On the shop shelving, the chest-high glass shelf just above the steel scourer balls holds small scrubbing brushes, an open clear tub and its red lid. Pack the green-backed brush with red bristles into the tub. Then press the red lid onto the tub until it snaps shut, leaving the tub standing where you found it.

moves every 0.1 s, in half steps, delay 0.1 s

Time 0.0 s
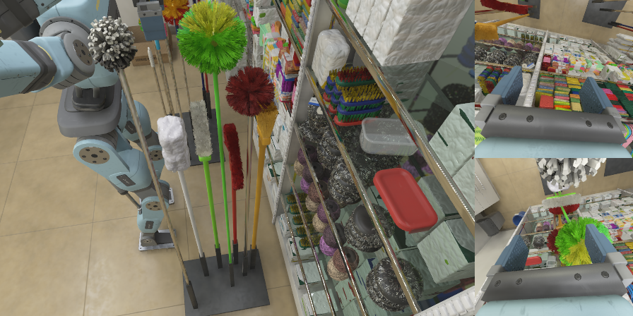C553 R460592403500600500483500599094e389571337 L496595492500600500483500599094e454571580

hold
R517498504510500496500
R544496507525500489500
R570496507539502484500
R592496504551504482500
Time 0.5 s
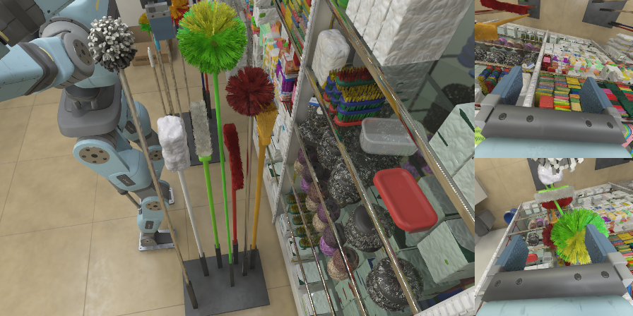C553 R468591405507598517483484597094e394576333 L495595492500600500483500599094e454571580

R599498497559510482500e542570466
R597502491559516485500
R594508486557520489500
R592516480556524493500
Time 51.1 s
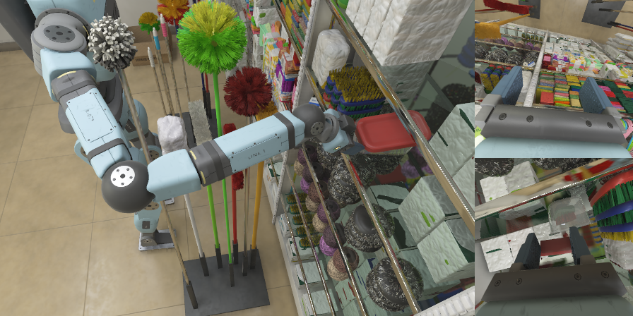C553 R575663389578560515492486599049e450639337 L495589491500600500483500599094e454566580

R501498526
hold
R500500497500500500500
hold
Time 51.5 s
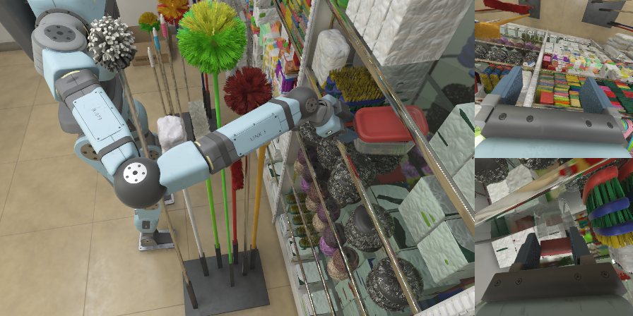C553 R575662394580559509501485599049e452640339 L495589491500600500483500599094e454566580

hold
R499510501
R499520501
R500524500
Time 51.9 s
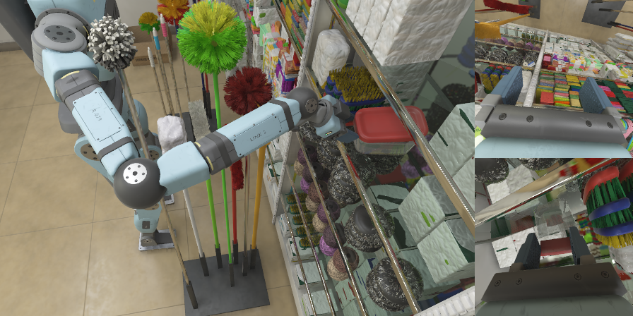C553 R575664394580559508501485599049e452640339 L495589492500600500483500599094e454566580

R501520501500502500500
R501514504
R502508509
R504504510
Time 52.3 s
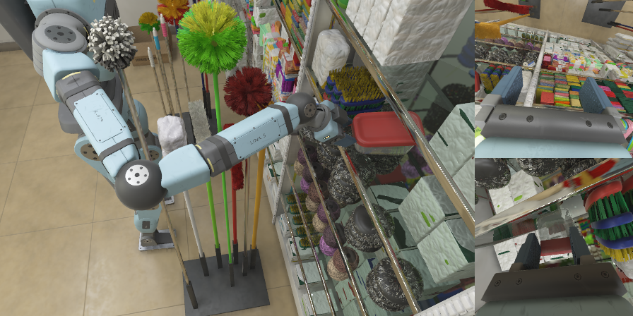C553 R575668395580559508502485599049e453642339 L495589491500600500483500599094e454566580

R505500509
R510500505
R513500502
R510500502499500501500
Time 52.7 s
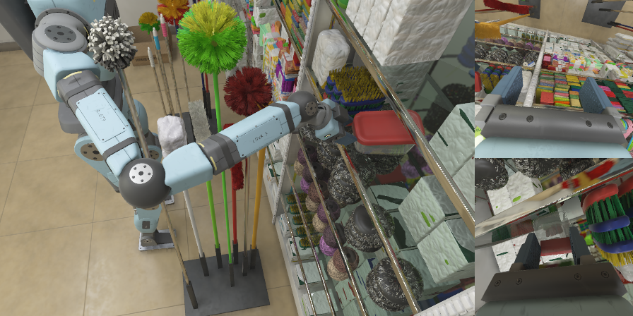C553 R577668397580560508502485599049e454642341 L495589491500600500483500599094e454566580

R508500503497500503500e512492508
R507500502493500504500
R503500500490500506500
R500502500488500508500
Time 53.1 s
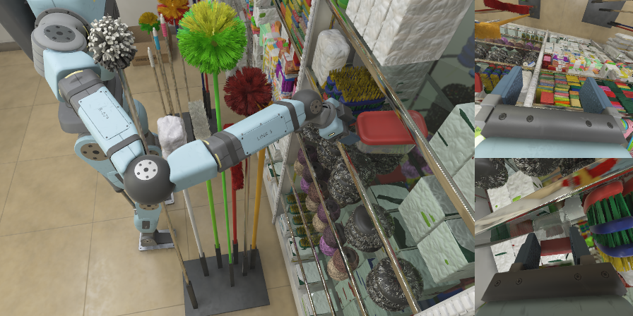C553 R578668397578562505502489599049e457641343 L495589491500600500483500599094e454565580

R501502501488500508500
R501504501488500508500
R501504501490500506500
R501500501493500504500
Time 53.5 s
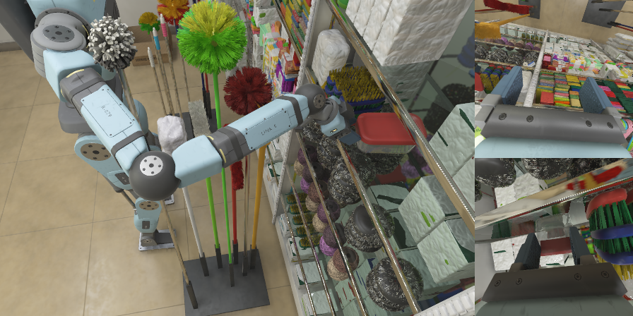C553 R578669397574567499503498600049e459640345 L495589491500600500483500599094e454565580

hold
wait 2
R499500499500500500510
hold
R500500500
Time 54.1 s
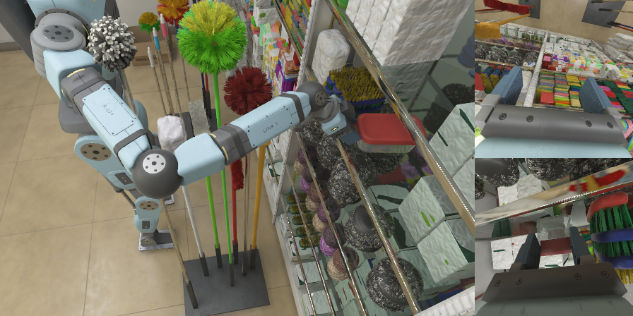C553 R578669397574568498503500600049e460640345 L495589491500600500483500599094e454565580

hold
hold
hold
R492496500
R478488496500498500500
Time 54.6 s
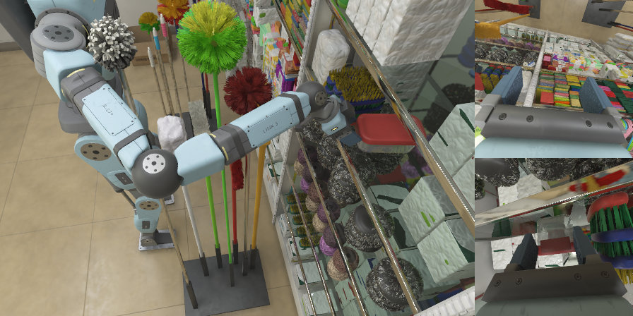C553 R578669397574568498503500600059e459640344 L495589491500600500483500599094e454565580

R471472488500492500500
R469458480500484500500
R469448471500480500500
R469446468500478500500
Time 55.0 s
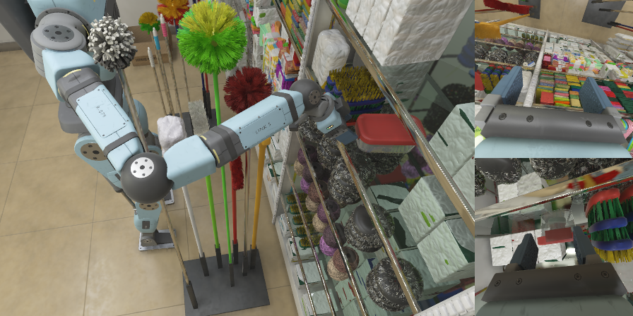C553 R572662394574568504495500600059e452636338 L495589491500600500483500599094e454565580

R477458477501482499500
R491480490
hold
R503502500
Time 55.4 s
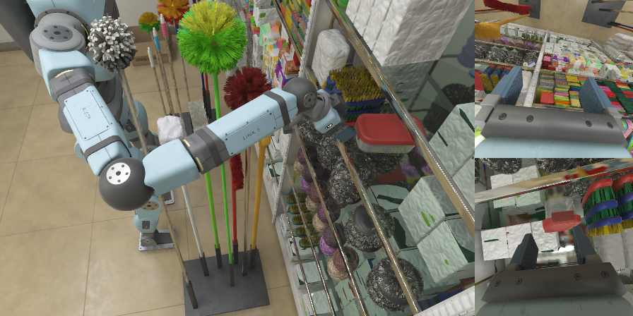C553 R568654390573567512485500599059e448634335 L495589491500600500483500599094e454565580

hold
hold
R535500506502492487500
R573498513506486473500e530512522
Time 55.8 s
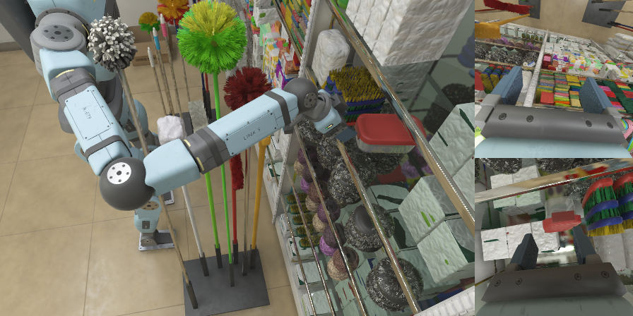C553 R569654390574566512484500599059e449635336 L495589491500600500483500599094e454565580

R587500516506484468500
R587500516506484468500
R580504517507486472500
R570506515507490475500
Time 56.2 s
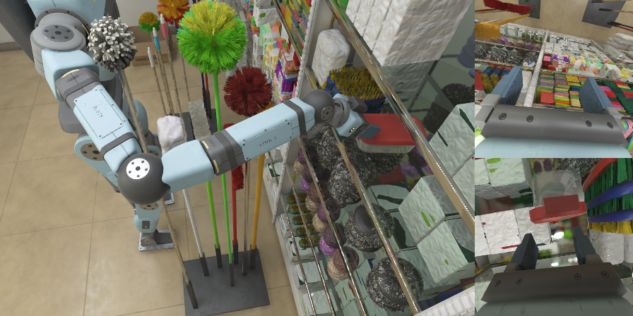C553 R588655393585547525472500596059e458639343 L496590491500600500483500599094e454565580

R559508515505494479500
R547514514505498485500
R529520509503500492500
R512522505
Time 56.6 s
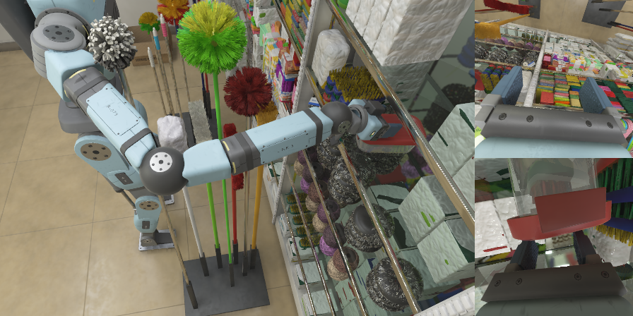C553 R599657397589534530468500595059e464644350 L495589491500600500483500599094e454565580

R503518500
R501522501
R503524500
R504524502
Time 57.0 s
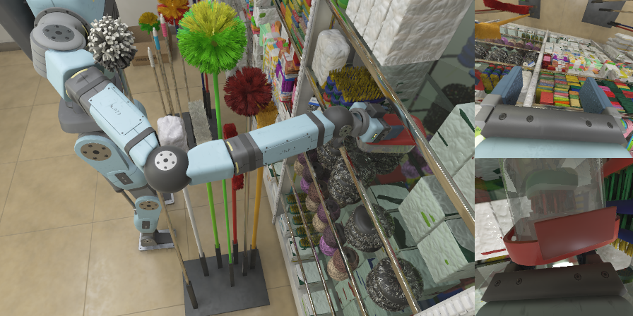C553 R600659397590532529468501595059e464645350 L495589492500600500483500599094e454565580

hold
R503520500
R503508500
R499494499e498486494
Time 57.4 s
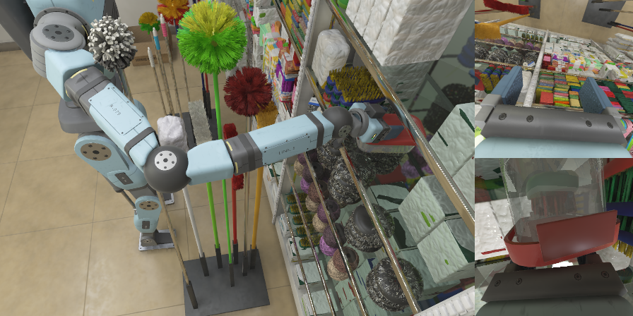C553 R600659397590532529469502595059e464645350 L495589492500600500483500599094e454566580

R481484493500500508500
R460476488498500513500
R440480484496504517500
R427486484494508524500
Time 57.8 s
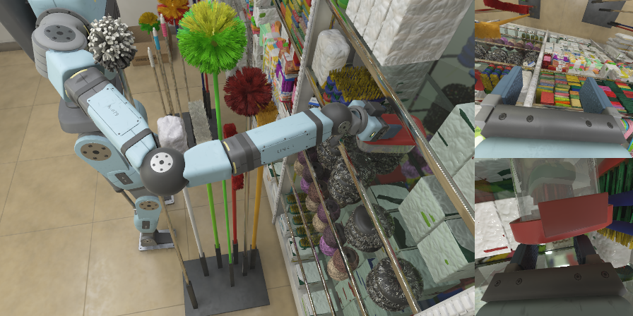C553 R594656395587539528469500595059e459641344 L496590491500600500483500599094e454565580

R422494484493512528500
R419502484493516531500
R417504485494516532500
R423502486494516529500e466476474
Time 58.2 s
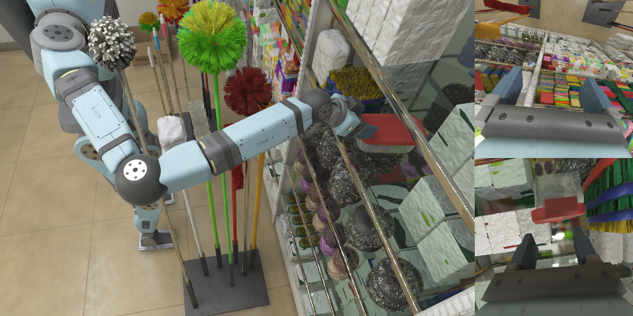C553 R577655391580558517479500598059e450636337 L495589491500600500483500599094e454565580

R451500490496510520500e481478485
R482500498e497492497
hold
hold
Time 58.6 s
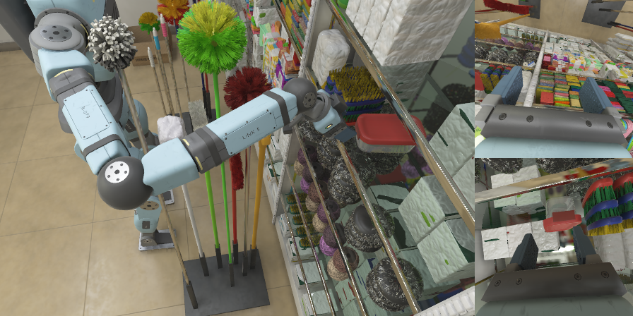C553 R568654390573567511485500599059e448634335 L495589491500600500483500599094e454566580

hold
hold
R499496501
hold
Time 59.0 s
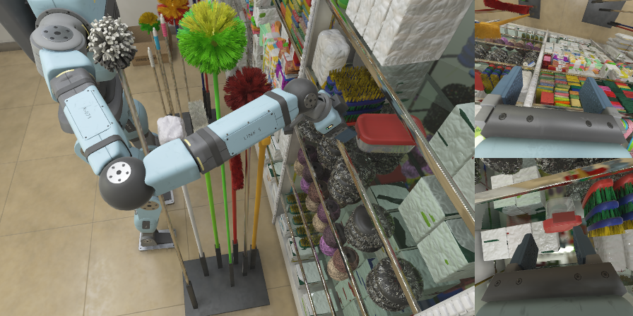C553 R568655390573567511485500599059e448634335 L495589491500600500483500599094e454566580

hold
hold
hold
hold
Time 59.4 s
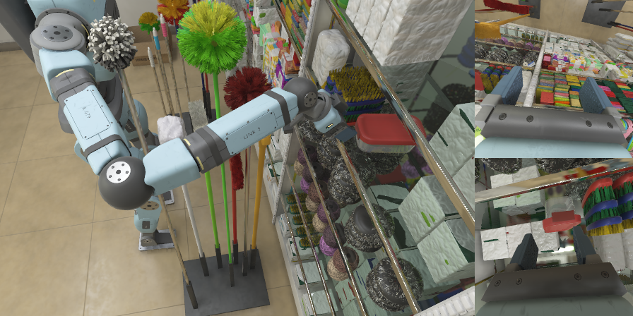C553 R568655390573567511485500599059e448634335 L496589491500600500483500599094e454566580

R511520512500510500505
R524544524500518500500
R532554530499520501500
R532550527499520501500
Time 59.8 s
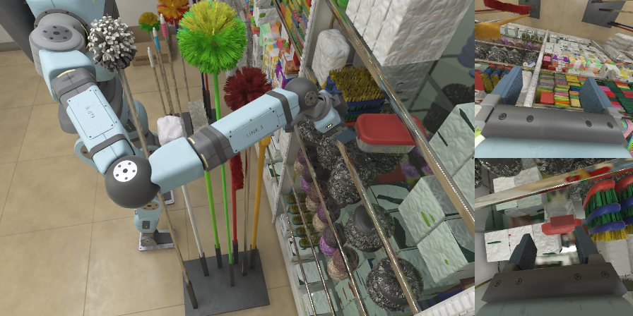C553 R571660393574567505493500600064e454637339 L495589491500600500483500599094e454566580

R529540520500514500500
R525530510500508500500
R522516504500504500500
R520506501
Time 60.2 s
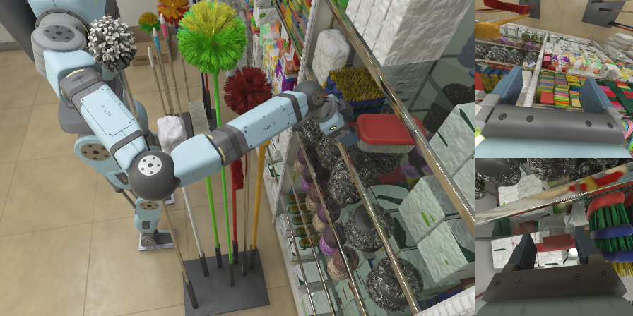C553 R578669397573568498503500600064e460640345 L495589491500600500483500599094e454566580

R513502499
hold
hold
hold
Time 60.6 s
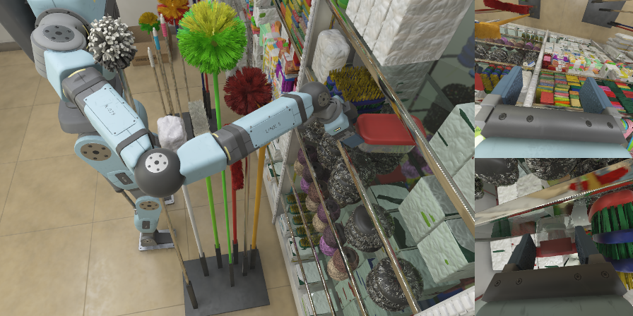C553 R580669397573568498503500600064e461641346 L496589491500600500483500599094e454566580

hold
hold
R500502500500500500494
hold
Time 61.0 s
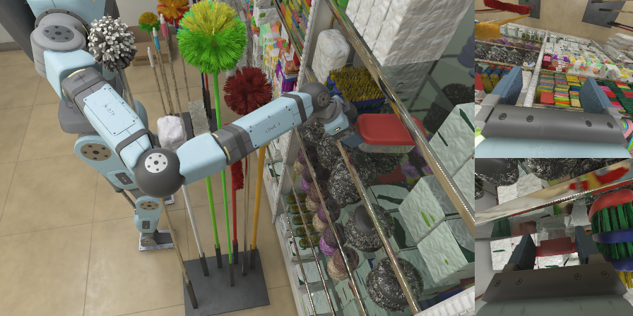C553 R580669397573568498503500600064e461641346 L495589491500600500483500599094e454566580

R500500500
R500498500500500500494
hold
R501500501500500500494
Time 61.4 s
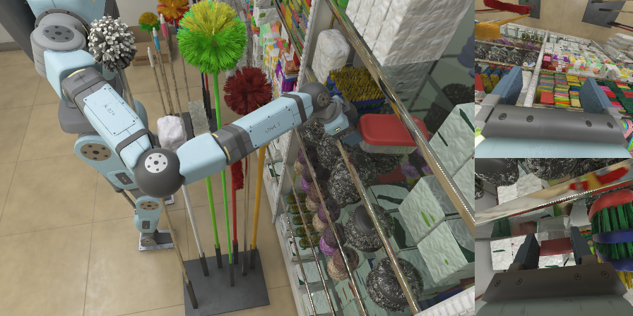C553 R580669397574568498503500600052e461641346 L495589491500600500483500599094e454566580

hold
R500502500500500500494
hold
hold
R501500499
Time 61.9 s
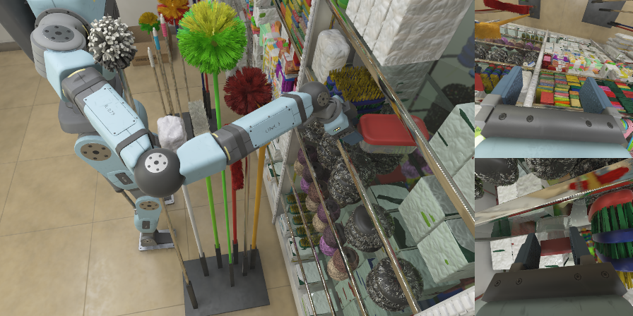C553 R580669397574568498503500600049e461641346 L495589491500600500483500599094e454566580

hold
R503500500
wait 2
R503500500
R503498500
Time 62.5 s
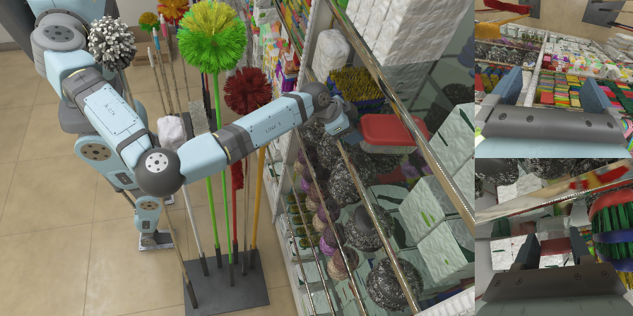C553 R580669397574568498503500600049e461641346 L495589491500600500483500599094e454566580

R500494500
R500488500
R499486499
R497486500
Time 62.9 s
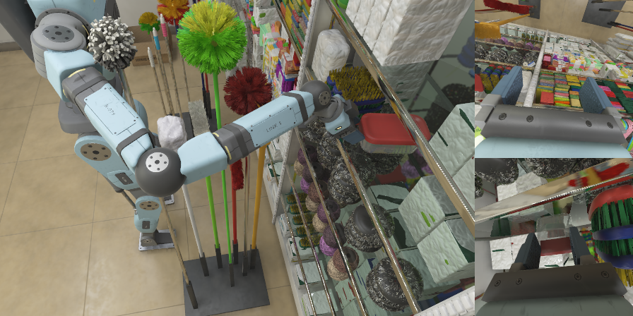C553 R581667397573568498503500600049e461640346 L495589491500600500483500599094e454566580

R497486500
R499488501
hold
hold
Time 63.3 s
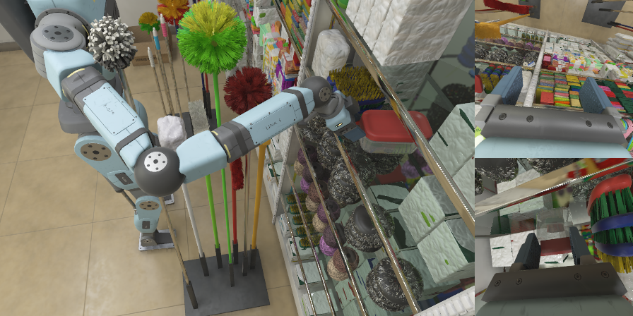C553 R580665397573568498503500600049e461640346 L495589491500600500483500599094e454566580

hold
R492472500
R486450499501500499500e494476490
R487458498506500495500
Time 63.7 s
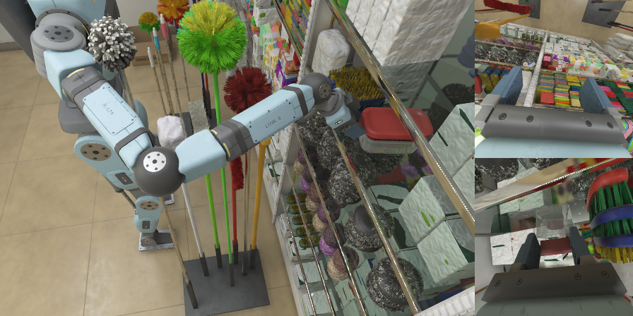C553 R579659397574568498503500600049e460637345 L496590491500600500483500599094e454566580

R492486497512500492500
R500516494519498488500
R509536492523498487500
R507528493515500492500
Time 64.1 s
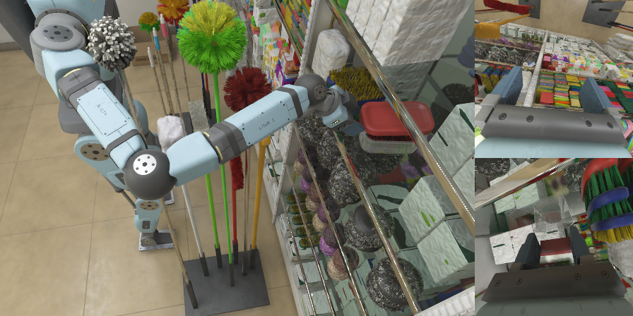C553 R578661396579561507502486599049e456639342 L495589491500600500483500599094e454566580

hold
hold
R497498503
hold
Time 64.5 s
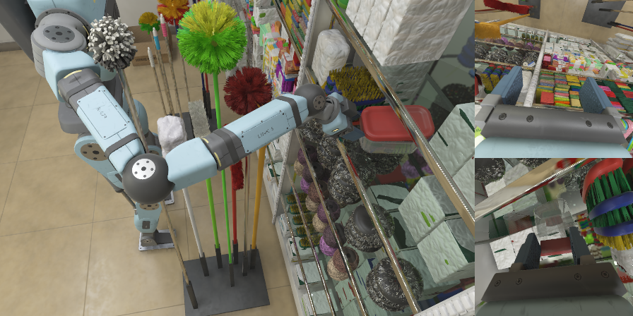C553 R578662396579560508502485599049e456640341 L495589492500600500483500599094e454566580

hold
R503504497501500499500
R503504497
hold
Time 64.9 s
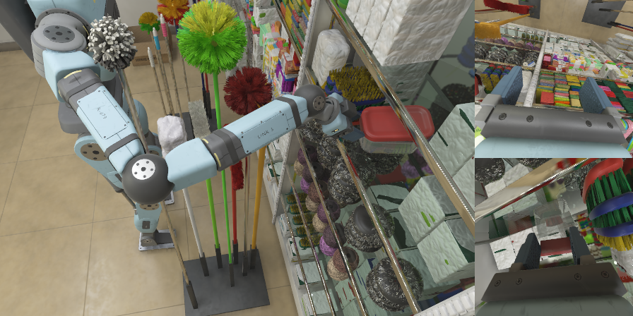C553 R579662395580560508502484599049e456640341 L496589491500600500483500599094e454566580

hold
hold
hold
R501512501
R500520503
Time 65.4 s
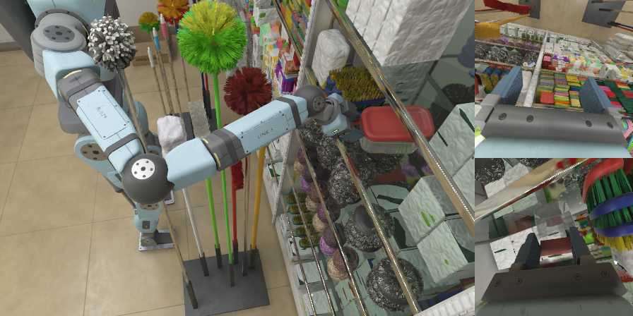C553 R579663395580560508502484599049e456640341 L495589491500600500483500599094e454566580

R500522503
R501518501
R503514503
R502508506
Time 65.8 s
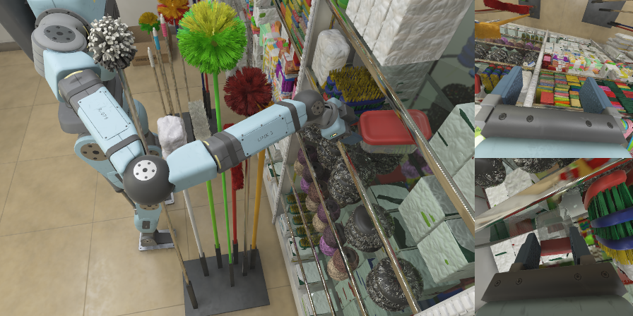C553 R579667396580560508502484599049e456642342 L495589491500600500483500599094e454566580

R504504507
R507500507
R510500505
R510500502497500500500
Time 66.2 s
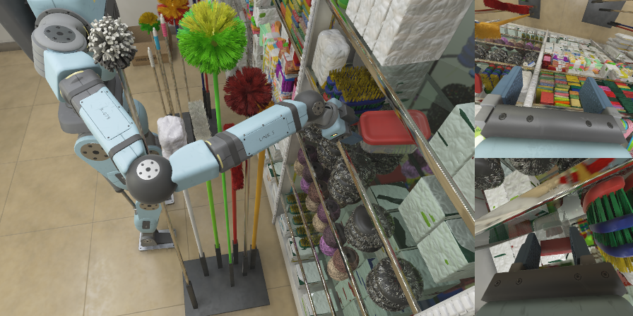C553 R580668398580560508502484599049e457642343 L495589491500600500483500599094e454566580

R507500502494500502500
R504500502491500505500
R503500500490500506500
R503500500490500506500
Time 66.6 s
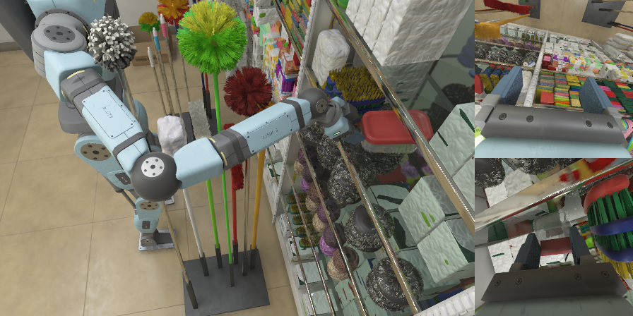C553 R582668398578563505502489599049e460642345 L495589491500600500483500599094e454566580

R501502501490500506500
R500502500490500506500
R500500500490500506500
R500500500493502504500
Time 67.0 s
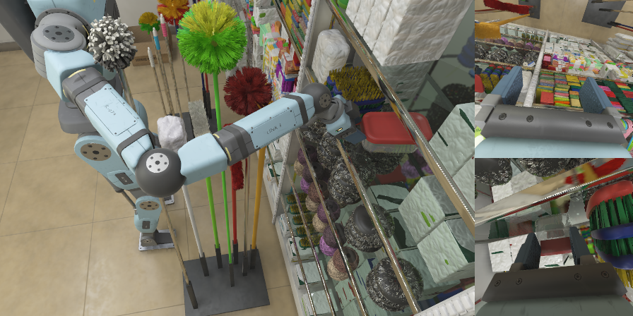C553 R582668398575567500503497600049e462641347 L495589491500600500483500599094e454566580

R497500500496500501500
R495500497499500501500
R489500494
R483500493
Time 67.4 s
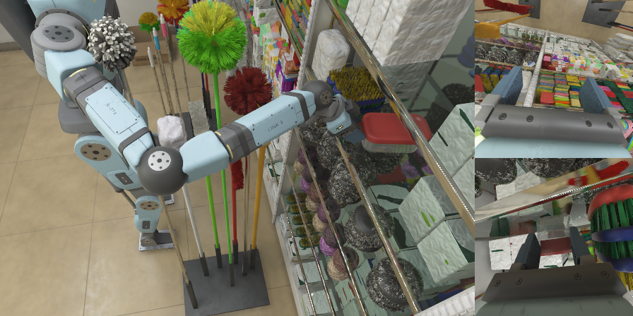C553 R581668397573568497503500600049e461641346 L495589491500600500483500599094e454566580

R481500493
R482500495
R483500493
R485500492
